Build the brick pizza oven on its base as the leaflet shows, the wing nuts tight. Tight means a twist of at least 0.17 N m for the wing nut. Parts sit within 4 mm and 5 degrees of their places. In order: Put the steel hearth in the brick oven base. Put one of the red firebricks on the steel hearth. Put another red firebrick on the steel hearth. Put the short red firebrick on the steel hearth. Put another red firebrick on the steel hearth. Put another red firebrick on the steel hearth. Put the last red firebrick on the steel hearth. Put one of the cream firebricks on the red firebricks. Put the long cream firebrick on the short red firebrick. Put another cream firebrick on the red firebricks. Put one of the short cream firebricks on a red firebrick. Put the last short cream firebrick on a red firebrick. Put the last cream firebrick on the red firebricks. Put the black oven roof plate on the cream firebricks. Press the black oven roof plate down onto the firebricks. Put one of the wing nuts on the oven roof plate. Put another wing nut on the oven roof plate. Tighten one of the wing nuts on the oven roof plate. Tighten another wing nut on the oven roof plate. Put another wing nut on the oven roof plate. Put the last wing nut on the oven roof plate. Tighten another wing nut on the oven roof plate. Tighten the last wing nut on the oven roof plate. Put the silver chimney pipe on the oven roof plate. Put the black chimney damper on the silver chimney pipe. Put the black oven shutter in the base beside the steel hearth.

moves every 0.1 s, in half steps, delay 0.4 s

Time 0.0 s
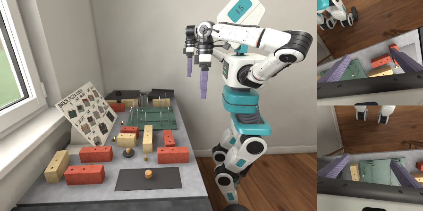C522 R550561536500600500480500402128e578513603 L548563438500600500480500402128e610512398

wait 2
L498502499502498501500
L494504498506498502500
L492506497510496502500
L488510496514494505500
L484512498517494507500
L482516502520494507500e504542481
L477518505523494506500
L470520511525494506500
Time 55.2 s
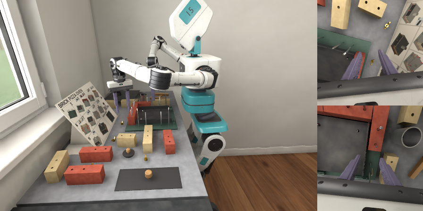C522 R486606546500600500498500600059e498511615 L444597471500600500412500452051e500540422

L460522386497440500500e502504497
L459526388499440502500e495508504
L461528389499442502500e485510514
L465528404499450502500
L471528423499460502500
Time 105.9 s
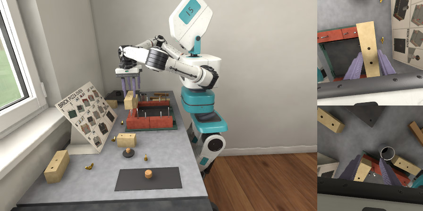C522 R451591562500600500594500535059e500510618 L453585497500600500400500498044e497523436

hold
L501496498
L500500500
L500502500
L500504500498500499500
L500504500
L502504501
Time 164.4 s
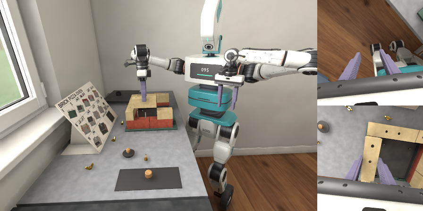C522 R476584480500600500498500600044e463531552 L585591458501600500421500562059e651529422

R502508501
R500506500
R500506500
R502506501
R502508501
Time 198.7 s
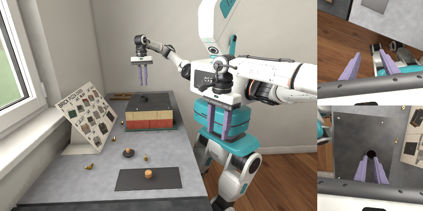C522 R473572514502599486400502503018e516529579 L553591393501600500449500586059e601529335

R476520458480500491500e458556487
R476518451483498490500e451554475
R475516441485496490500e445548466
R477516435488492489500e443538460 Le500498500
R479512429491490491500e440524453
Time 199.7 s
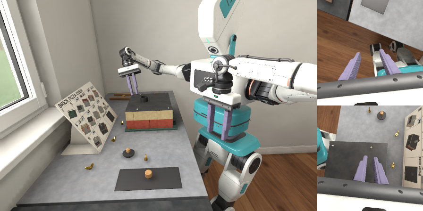C522 R461581492521587455403523500018e494556570 L553591393501600500449500586059e601529335

R490492441516488509500e462454432
R489488450518490513500e470452435
R486484458521494515500e479444439
R483482468520496517500e486440444
R481478475520498517500e495444452
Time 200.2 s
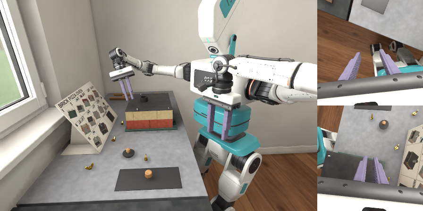C522 R457581472527590465404525489018e479551551 L553591393501600500449500586059e601528335

R481476482519498518500e500446456
R482476487517500517500e504450463
R484476491514502515500e506456470
R485478494512502514500e507462476
R487480498511502512500e508470481
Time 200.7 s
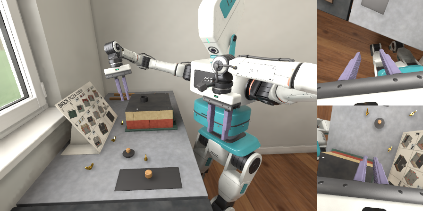C522 R453576461517597485402515487018e474536534 L553591393501600500449500586059e601528336

R490484498507502510500e508476489
R493492500 L500500500
R497496500502500501500
hold
hold
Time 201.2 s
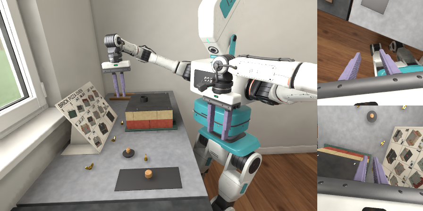C522 R449570459503600498401502489018e476525526 L553591393501600500449500586059e601529335

R497512498499504502493
R493526493499508502500
R485548487500514500500
R477566481500520500500
R470586476500526500500
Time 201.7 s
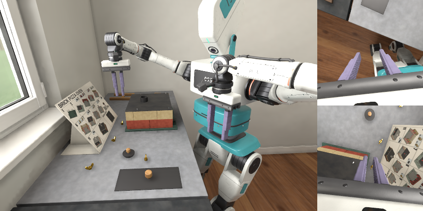C522 R448569459500600500401500490018e476523525 L553591393501600500449500586059e601529335

R468600473500530500500
R466604471499532502500
R466602471499530502500e490534473
R472592478499526502500
R478576482499520502500
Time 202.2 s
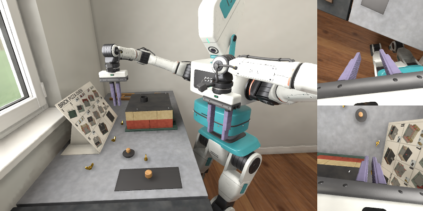C522 R443584455500600500400500506011e474529522 L553591393501600500449500586059e601529335

R485554487499514502500
R490532493
R497514498499502502500
hold
hold
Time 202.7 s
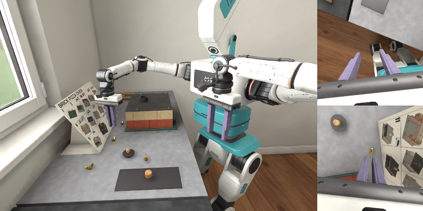C522 R435610448500600500405500531011e471539514 L553591393501600500449500586059e601529335

hold
hold
R500510500
R502524501500502500500
R502538501
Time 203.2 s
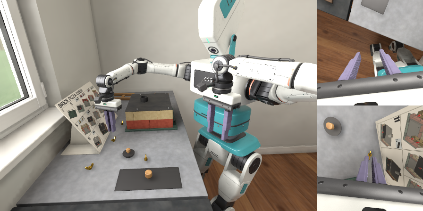C522 R434614447499600500406499534011e470541513 L553591393501600500449500586059e601529335

R500546500
R500546500
R499542502
R499528502
R500514500498500499500
R501504498
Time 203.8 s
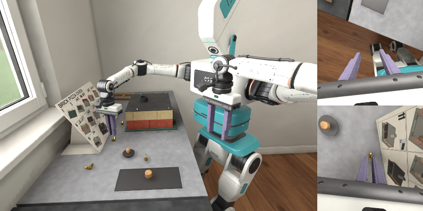C522 R434622447499600500406499535011e470544513 L553591393501600500449500586059e601529335

hold
R500502500500500500489
hold
hold
hold
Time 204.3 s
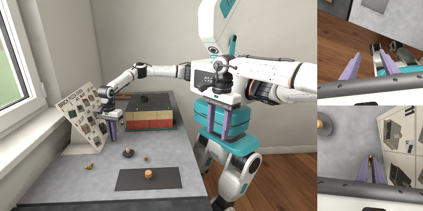C522 R434628448500600499406500535011e469547513 L553591393501600500449500586059e601529335

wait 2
R502492501 L499504494500492500460
R502478501 L498510486500480500460
R500454500 L497516473500464500460
R498434499 L497522463500450500465
R500414500 L493530454500436500500
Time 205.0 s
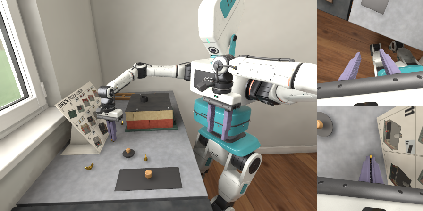C522 R434628448500600499406500535003e469547513 L553591393501600500449500586059e601529335

R500400500 L493534448500428500500
R500394500 L492536445499426502500
R501396498e510450485 L492534445499424502500
R502410501503500500500 L492534445499424502500e530516499
R502428501 L492534445497424500500e522510501
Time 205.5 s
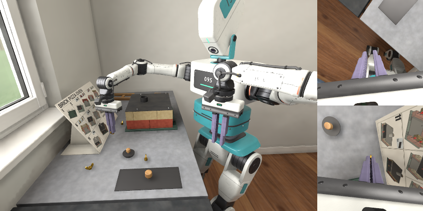C522 R434614448500600499406500535003e470541514 L552596385501600501420500560013e607533334

R500450500 L490534444498424499500
R500470500 L491534447500426500500
R500486500 L493532451499434502500
L494526459497444500500
L495518472498460499500
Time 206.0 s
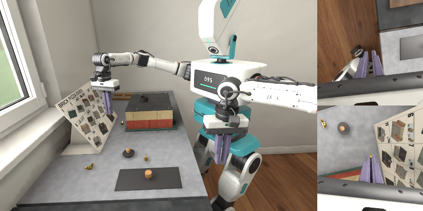C522 R434588448500600500406500535003e473530512 L550606369500600501400500491011e616539333

L497512483500474500500
L499506492
hold
hold
hold
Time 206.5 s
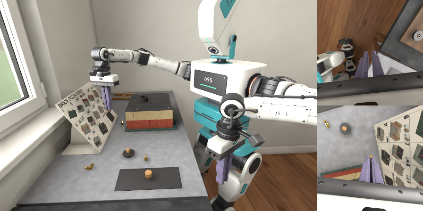C522 R434584448500600500406500535003e473528511 L548614357500600500421500438011e619543332

B500500497
B501500489
B502500476
R499500502 B502500464
B503500453
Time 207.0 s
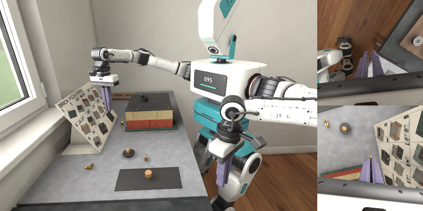C522 R434584448500600500406500535003e473528511 L548614356500600501424500435011e619544332

L499500502 B504500443
R499500502 B504500435
B504500430
R500500503 B505499427
R502500501500502500500 B505499425
